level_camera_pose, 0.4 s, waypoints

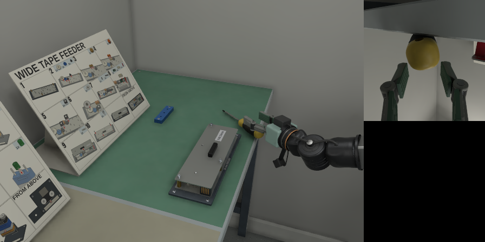R 223 505 892, -48 6 87, -87 0 -48, 48. Base. Camera 561, 0 50 87, 100 0 0
R556626473452506587413500452048 B500500500

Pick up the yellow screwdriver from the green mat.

R556636473453506588412500453048
